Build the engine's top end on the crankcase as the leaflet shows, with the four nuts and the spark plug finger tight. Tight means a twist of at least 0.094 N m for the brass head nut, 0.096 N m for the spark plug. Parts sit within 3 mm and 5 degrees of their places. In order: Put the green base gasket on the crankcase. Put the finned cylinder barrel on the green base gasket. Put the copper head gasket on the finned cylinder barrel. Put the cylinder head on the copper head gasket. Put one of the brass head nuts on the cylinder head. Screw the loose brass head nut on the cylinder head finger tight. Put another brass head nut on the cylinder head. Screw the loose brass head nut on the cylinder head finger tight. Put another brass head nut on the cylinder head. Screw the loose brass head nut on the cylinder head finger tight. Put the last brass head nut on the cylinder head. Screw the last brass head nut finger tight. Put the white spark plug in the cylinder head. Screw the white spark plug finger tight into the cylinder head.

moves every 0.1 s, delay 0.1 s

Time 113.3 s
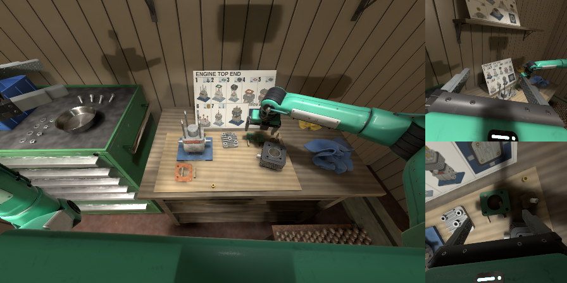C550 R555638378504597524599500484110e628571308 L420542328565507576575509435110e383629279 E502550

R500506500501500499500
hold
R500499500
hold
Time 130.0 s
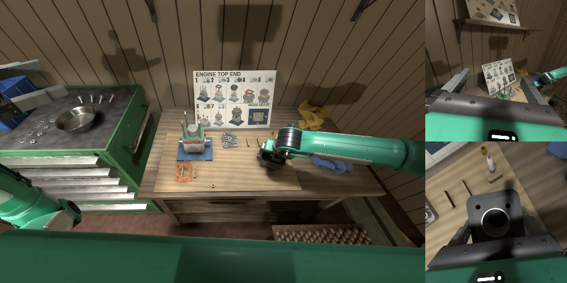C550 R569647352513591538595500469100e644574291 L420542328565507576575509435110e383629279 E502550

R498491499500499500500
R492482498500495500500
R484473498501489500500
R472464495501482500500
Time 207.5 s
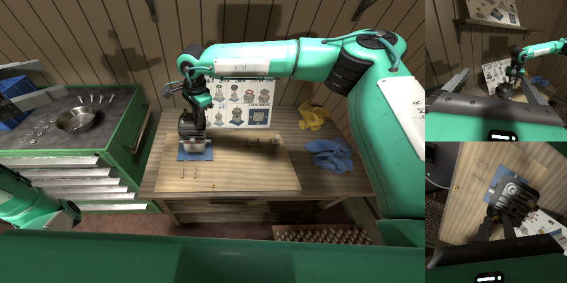C550 R488603359502600502429500571025e576536329 L420542327565507576575509435110e383629278 E502550

R501499499499448500500
R501499499499448500500
R501499499499452500500
R501499499500457500500
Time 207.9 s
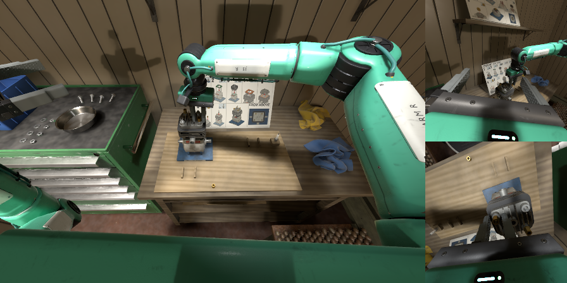C550 R487603359501600501400501503025e577539330 L420542327565507576575509435110e383629279 E502550

R501499499500466500500
R501499499500477500500e500501500
R501500499500487500500
hold
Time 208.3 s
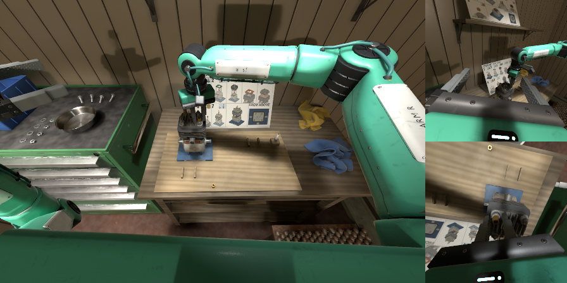C550 R488603359501600501408501460025e577541330 L420542327565507576575509435110e383629279 E502550

R501499499500499500500
hold
hold
R501499499500500500475
hold
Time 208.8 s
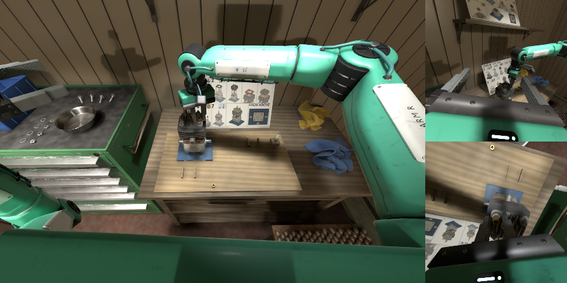C550 R488603359501600501409501458025e577541330 L420542327565507576575509435110e383629279 E502550

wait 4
R501500498
R501501498
hold
hold
R501501498500523500500
R501501498500546500500
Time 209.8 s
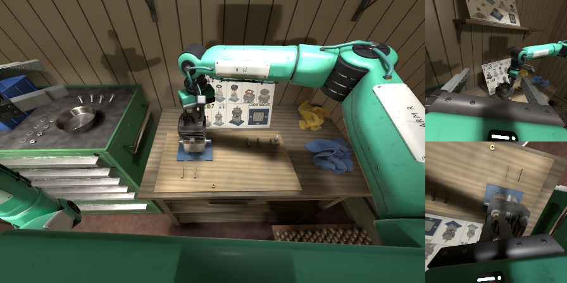C550 R488603359501600501409501458012e577541330 L420542327565507576575509435110e383629279 E502550

R501501498500555500500
R501501498500556500500e498494499
R501501498500557501500
R500501498500557500500
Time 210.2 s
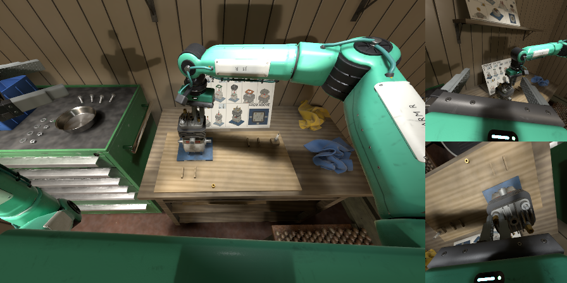C550 R488603359501600501404501528012e577539330 L420542327565507576575509435110e383629279 E502550

R500501498500557500500
R500501498500557500500e497491498
R500501498500556500500
R500501499501556500500
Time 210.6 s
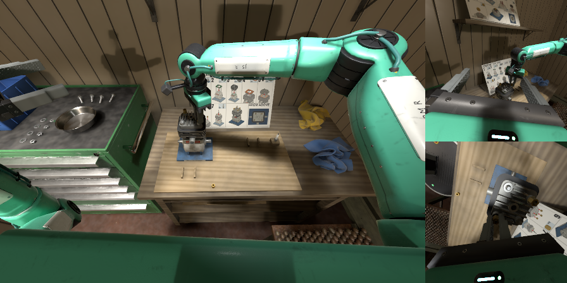C550 R488603359501600500456500590012e576535329 L420542327565507576575509435110e383629279 E502550

R500500499501557500500
R500500499500557500500
R500500499500557501500e496489498
R500500499501557500500
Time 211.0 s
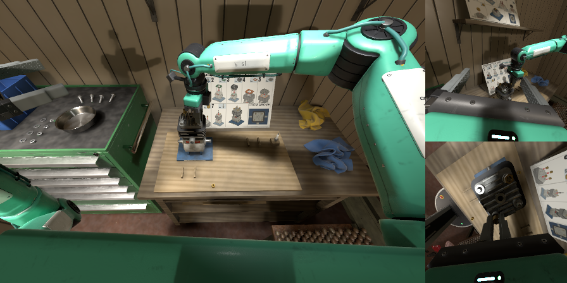C550 R488603359501600500536499593012e575531329 L420541328565507576575509435110e383629279 E502550

R500500499501556500500
R500500499501556500500
R500500499500556500500
R500500499500556500500
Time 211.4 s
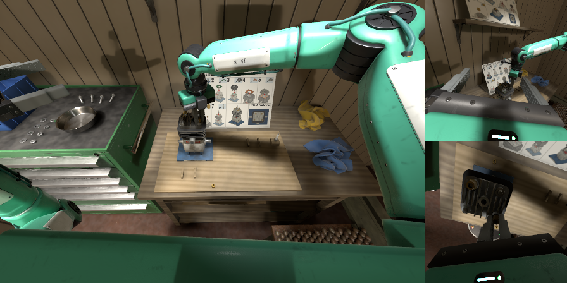C550 R488603359501600500593499537012e573526327 L420542328565507576575509435110e383629279 E502550

R501500499501556500500e493486495
R501499499501556500500
R501499499500556500500
R501499499500556500500
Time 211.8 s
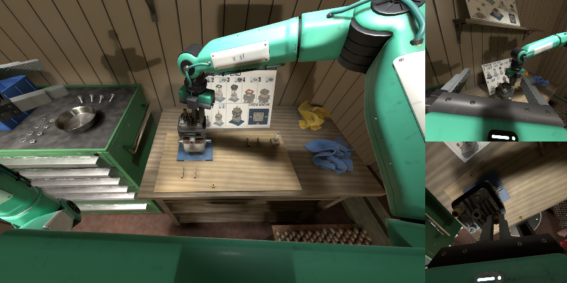C550 R488603359501600500591499458012e571520325 L420542328565507576575509435110e383629279 E502550

R501499499500556500500
R501499499500556500500
R501499499500557500500
R501499499500553500500e486483492
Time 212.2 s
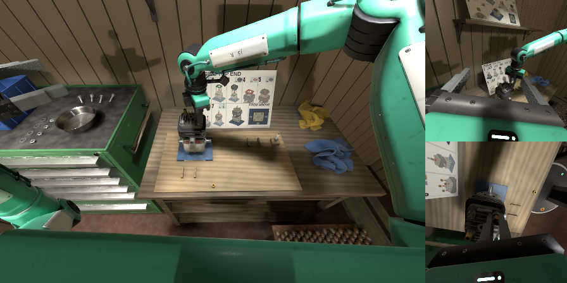C550 R488603359501600500531500405012e568514323 L420542327565507576575509435110e383629279 E502550

R501499499500533500500
R501499499500512500500
R501499499500502500500
hold
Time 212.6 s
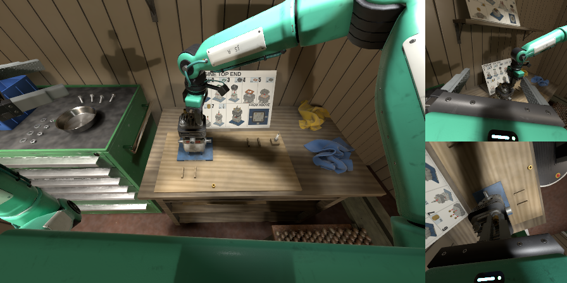C550 R488603359501600500481500402012e565509320 L420542327565507576575509435110e383629279 E502550

R501499499500500500511
hold
hold
hold
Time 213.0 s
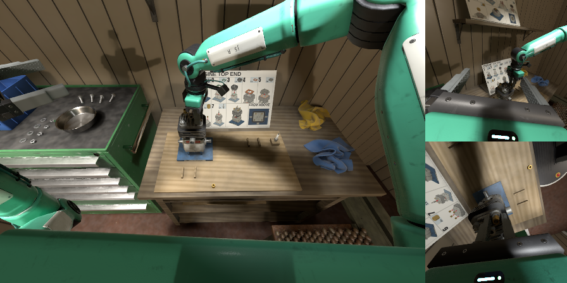C550 R488603359501600500481500402023e564509320 L420542327565507576575509435110e383629279 E502550

R501499498500496500500
R501499498500476500500
R501499499500454500500
R502499499500442500500
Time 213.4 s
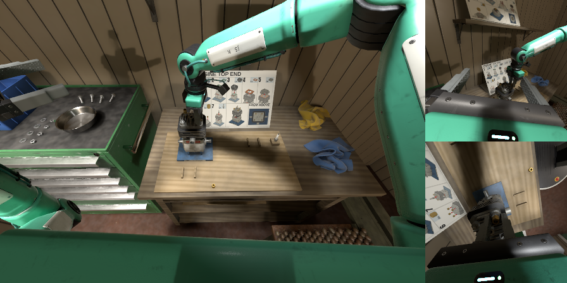C550 R488603359501600500494500400023e565510321 L420542327565507576575509435110e383629279 E502550

R502499499501440500500
R501499499501440500500
R501498499500441500500
R501499499500441500500
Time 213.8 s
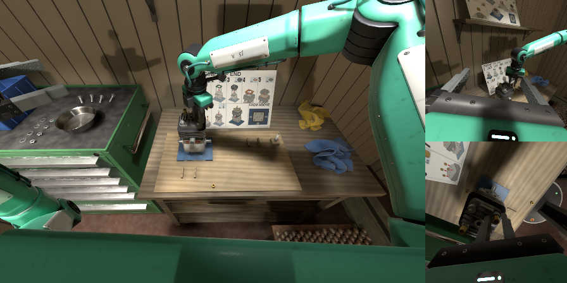C550 R488603359501600501572500431023e570518324 L420542327565507576575509435110e383629279 E502550

R501499499500441500500
R501499499500440500500
R501499499500440500500e503513504
R501499498500440500500
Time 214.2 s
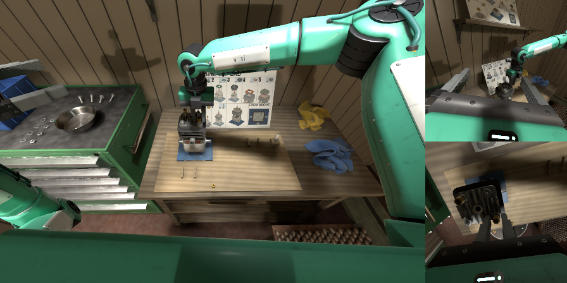C550 R488603359501600500599499510023e573525327 L420542327565507576575509435110e383629279 E502550

R501499499500441500500
R501499499500441500500
R501500499500440500500
R501499498500440500500e502511503
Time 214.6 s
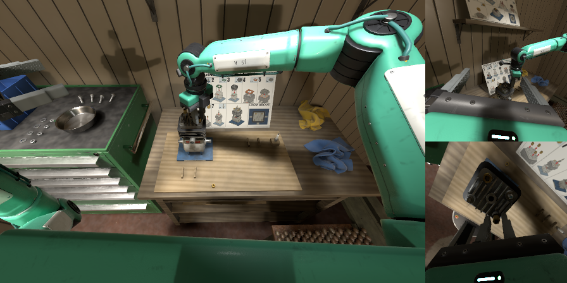C550 R488602359502600500556499583023e575530328 L420542327565507576575509435110e383629279 E502550

R501499499500441501500
R501499499500441500500
R501500498500440500500
R501499499500440500500e499509502
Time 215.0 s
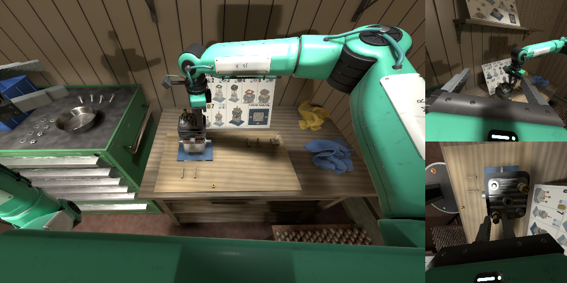C550 R488603359501600501473500596023e576535329 L420542327565507576575509435110e383629278 E502550

R501499499500440500500
R501499499500440500500
R501499499500441500500
R501499499500441500500e500506501
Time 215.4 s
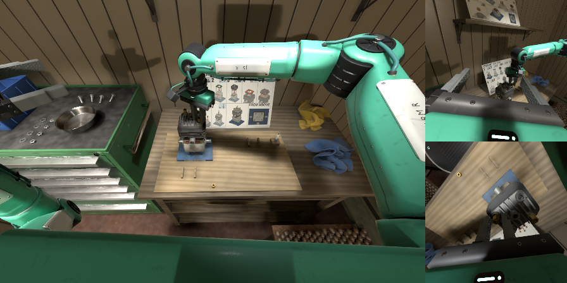C550 R488602359501600501409500541023e577538330 L420542327565507576575509435110e383629279 E502550

R501500498500444500500
R501499499500464500500
R501499499
hold
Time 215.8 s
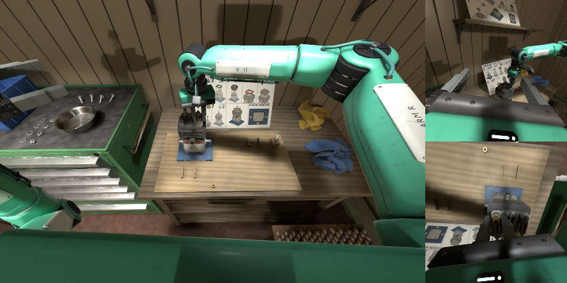C550 R488603359501600500405501469023e577541330 L420542327565507576575509435110e383629279 E502550

hold
R501499499500500500477
hold
hold
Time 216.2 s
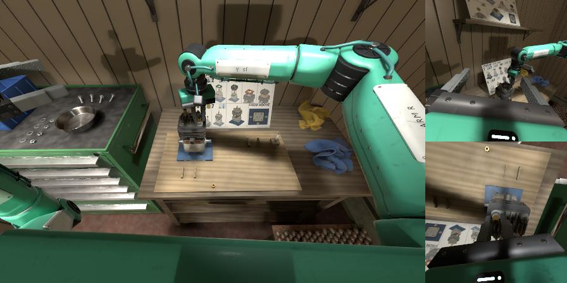C550 R488602359501600500405501468012e577541330 L420542327565507576575509435110e383629279 E502550

hold
R501499499501513500500
R501499499501536500500
R501499499500553500500
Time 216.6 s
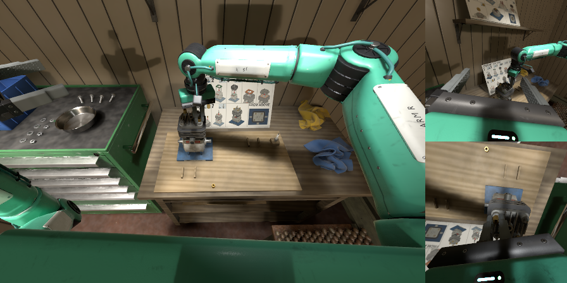C550 R488603359501600501403501474012e577541330 L420542327565507576575509435110e383629279 E502550

R501499499500559500500
R501499499500559500500e496491499
R501499499500559500500
R501499499501560500500
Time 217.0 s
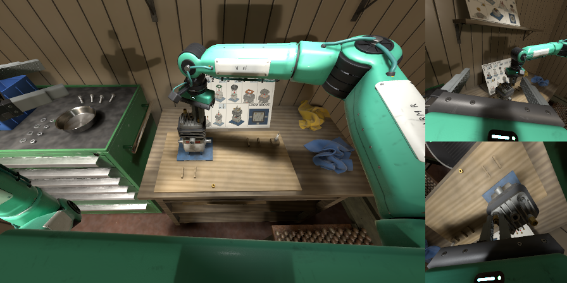C550 R488603359501600500415501552012e576538330 L420542327565507576575509435110e383629279 E502550

R501499499501560500500
R501499499501559500500
R501499499501559500500e496490498
R501499499501560500500
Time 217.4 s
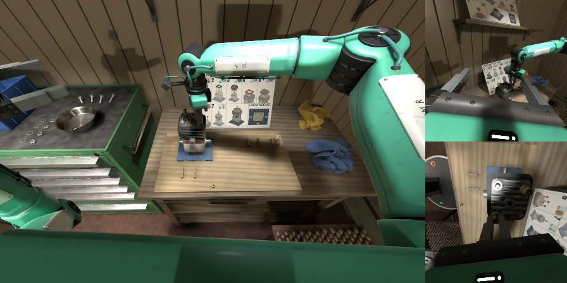C550 R488603359501600500485500599012e576535329 L420542327565507576575509435110e383629278 E502550

R501499499501560500500
R501499499501560500500
R501499499501559500500e494487497
R501499499500559500500
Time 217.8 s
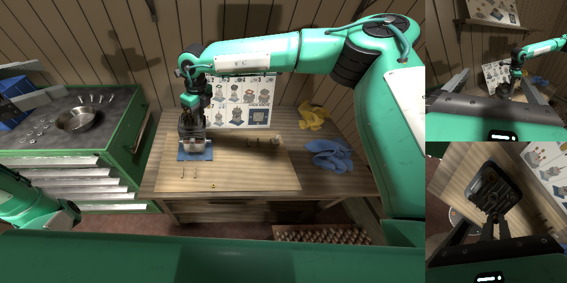C550 R488603359501600500566499575012e575530328 L420542327565507576575509435110e383629279 E502550

R501499499500560500500
R501499499500560500500
R501499499501559500500e492485495
R501499499501559500500
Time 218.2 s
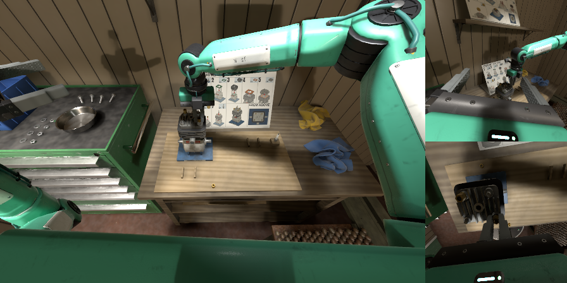C550 R488603359501600500600499498012e573525327 L420542327565507576575509435110e383629279 E502550

R501499498500560500500
R501499498500560500500
R500499498500559500500
R500499498500559500500
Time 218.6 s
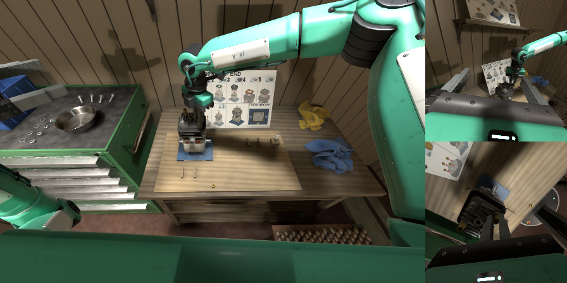C550 R488603359501600501563500422012e570517324 L420542327565507576575509435110e383629279 E502550

R500499498500560500500e486483493
R501499499500547500500
R501499499500523500500
R501499499500506500500
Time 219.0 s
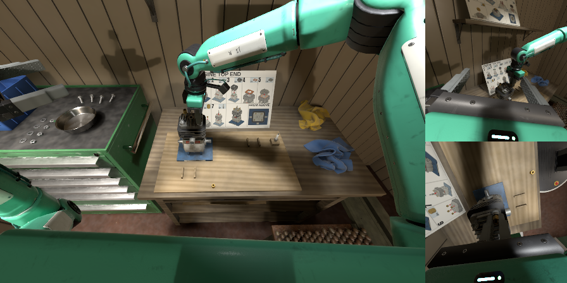C550 R488603359501600501487501401012e566511321 L420542327565507576575509435110e383629278 E502550

hold
hold
R500499499500500500511
hold
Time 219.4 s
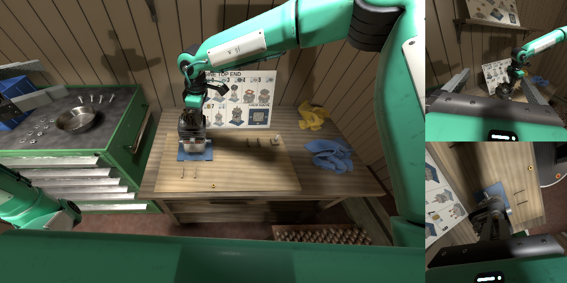C550 R488603359502600501482501402012e565510321 L420542327565507576575509435110e383629278 E502550

hold
hold
R502499498500487500500
R502499498500463500500
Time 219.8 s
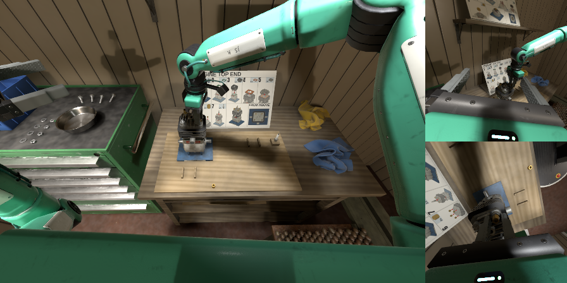C550 R488603359502600501483501401023e565510321 L420542327565507576575509435110e383629278 E502550

R501499499500446500500
R501499499500441500500
R501499499500441500500
R501499499500441500500
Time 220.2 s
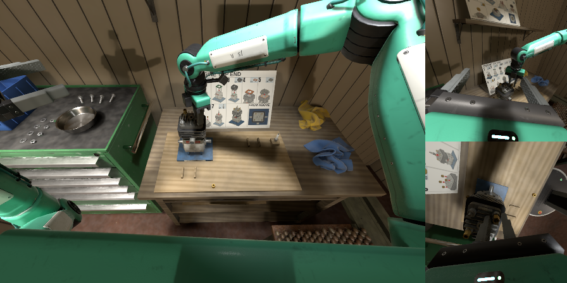C550 R488603359501600500556499417023e569516324 L420542327565507576575509435110e383629278 E502550

R501499499500440500500
R501499499500440500500e505515505
R502499499500441500500
R501499499500441500500
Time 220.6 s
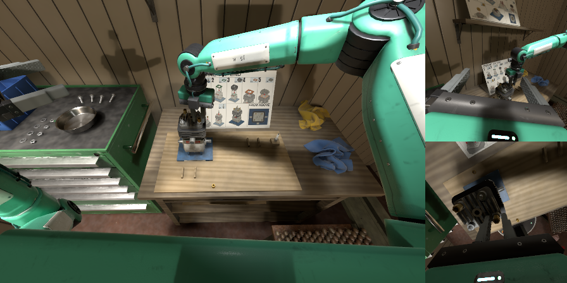C550 R488603359502600500599499490023e572523326 L420542327565507576575509435110e383629278 E502550

R501499499500440500500
R501499499500440500500
R501499498500440500500e503512503
R501499499500441501500
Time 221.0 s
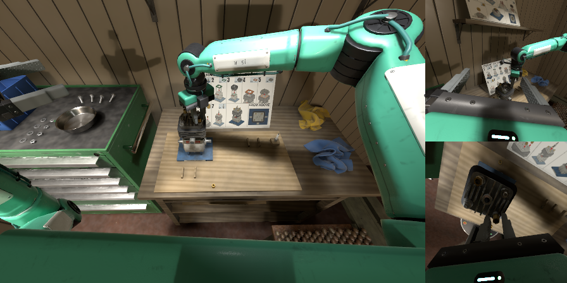C550 R488603359502600500572498570023e574529328 L420542327565507576575509435110e383629278 E502550

R501499499500441500500
R501500499500440500500
R501500499500440500500e501509502
R501499498500440500500
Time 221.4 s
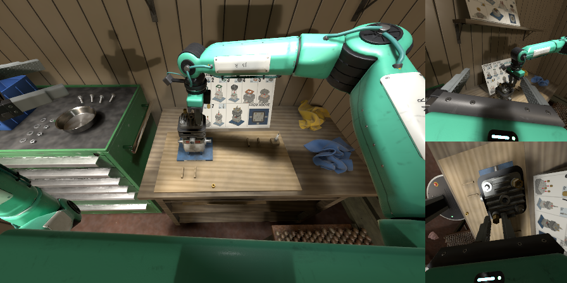C550 R488603359501600501493499600023e576534329 L420542327565507576575509435110e383629279 E502550

R501498498500441500500
R501499499500441500500
R501500499500440500500
R501500499500440500500
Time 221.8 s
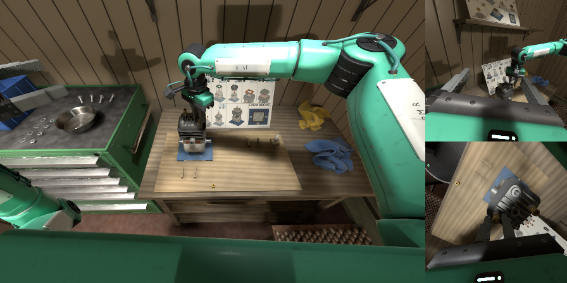C550 R488602359501600501419500559023e577537330 L420542327565507576575509435110e383629279 E502550

R501499499500440500500e500506501
R501499499500441500500
R501498499500454500500
R501499499500476500500
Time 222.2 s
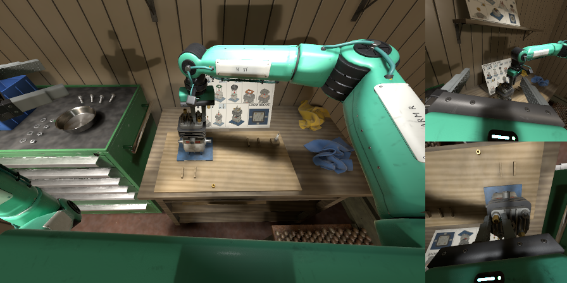C550 R488603359501600501403501478023e577540330 L420542327565507576575509435110e383629279 E502550

hold
hold
hold
R501499498500500500477
hold
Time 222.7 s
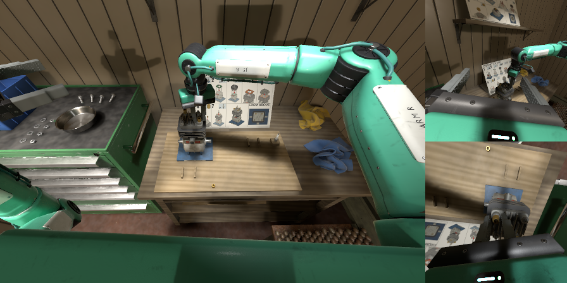C550 R488602359501600501406501466023e577541330 L420542327565507576575509435110e383629279 E502550

hold
hold
R501499499500513500500
R501499499500537500500
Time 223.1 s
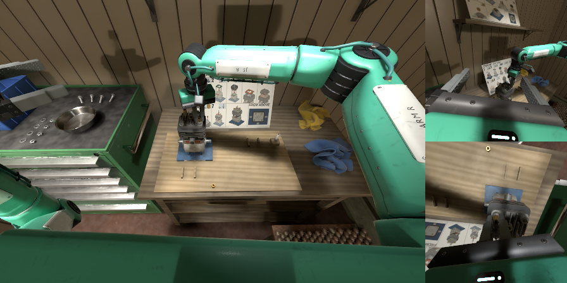C550 R488602359501600501406501466012e577541330 L420542327565507576575509435110e383629278 E502550

R501499499500554500500
R501499499500559500500e497492499
R501499499500559500500
R501499499500559500500
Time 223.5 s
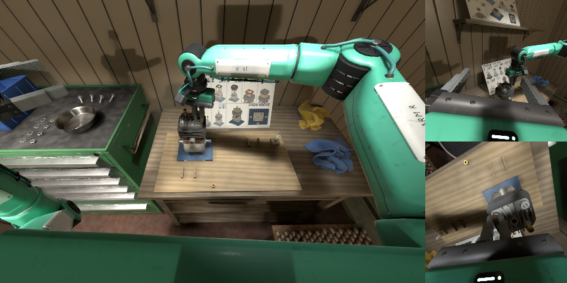C550 R488603359501600500405501532012e577539330 L420542327565507576575509435110e383629279 E502550

R501499499501559500500
R501499499501560500500
R501499499500560500500e496490498
R501499499500559500500
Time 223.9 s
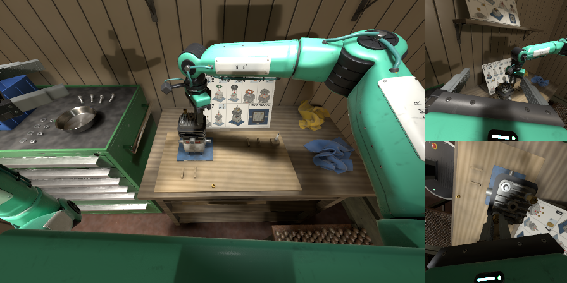C550 R488603359501600501463500593012e576536329 L420542327565507576575509435110e383629279 E502550

R501499499501559500500
R501499499501560500500
R501499498500560500500
R501499498500559500500e495488497
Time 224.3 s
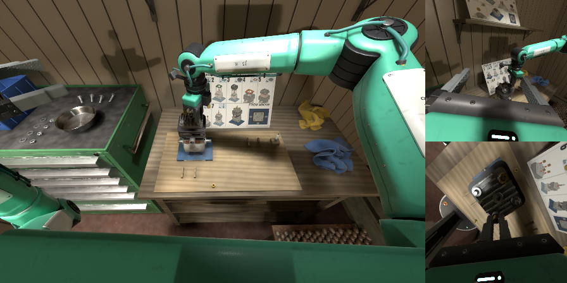C550 R488602359501600501547499588012e575531328 L420542327565507576575509435110e383629279 E502550

R501499498500559500500
R501499498500560500500
R501499498500560500500
R501499498500559500500
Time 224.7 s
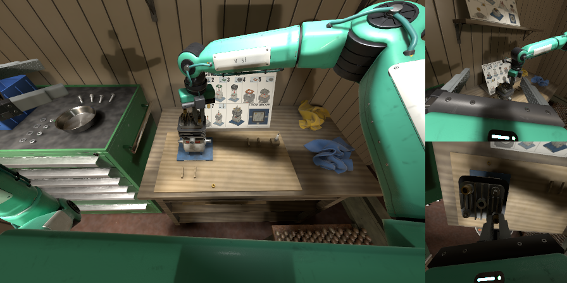C550 R488603359501600500598499521012e574526327 L420542327565507576575509435110e383629279 E502550

R501499498500559500500e492486496
R501499498500560500500
R500499498500560500500
R500499498500559500500
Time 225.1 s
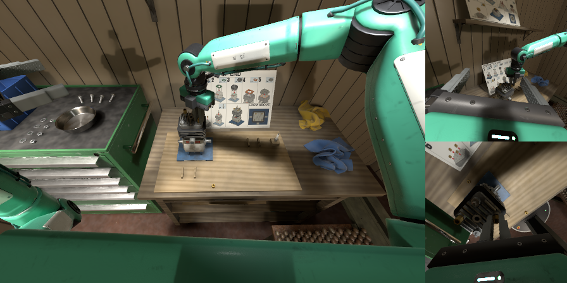C550 R488603359501600500579499438012e571520325 L420542327565507576575509435110e383629278 E502550

R500499498500559500500
R500499498500560500500
R501499498500547500500
R501499499500523500500
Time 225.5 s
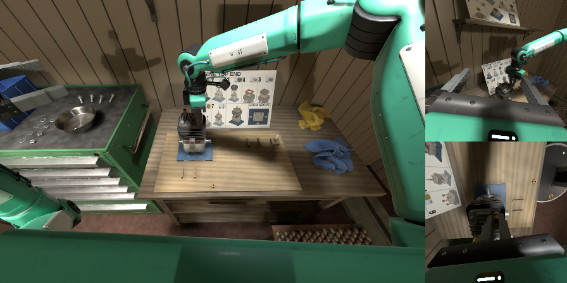C550 R488603359501600500503500400012e567513322 L420542327565507576575509435110e383629278 E502550

R501499499500506500500
hold
hold
R500499499500500500511
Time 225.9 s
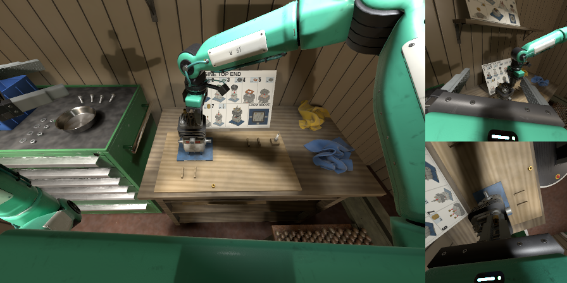C550 R488603359501600500483501402012e566512322 L420542327565507576575509435110e383629279 E502550

hold
hold
hold
R502499499500487500500
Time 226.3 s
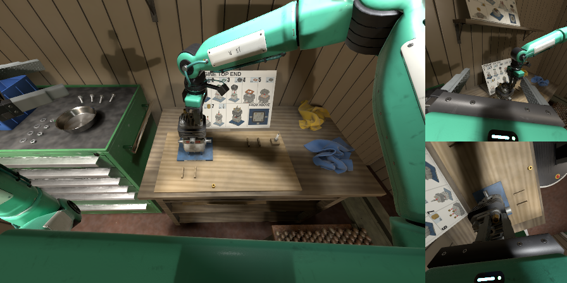C550 R488603359501600500483500402023e566512322 L420542327565507576575509435110e383629279 E502550

R502499498500465500500
R501499498500449500500
R501499499500443500500e506516507
R501499500501443500500
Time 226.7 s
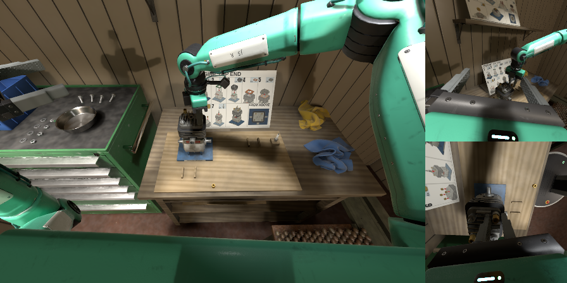C550 R488603359501600500536500407023e569516323 L420542327565507576575509435110e383629279 E502550

R501499499501443500500
R501499498500443500500
R501499498500443500500
R501499499500443500500
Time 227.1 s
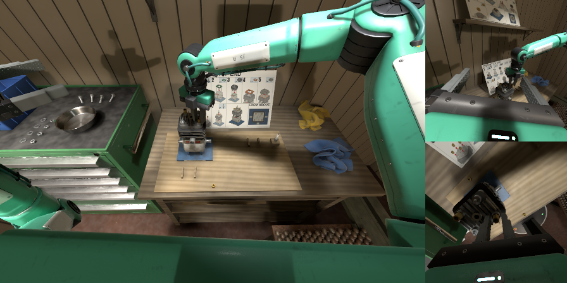C550 R488603359501600501593499464023e572522326 L420542327565507576575509435110e383629279 E502550

R501499499500442500500
R501500499500442500500e502512504
R501499499500443500500
R501499499500443500500
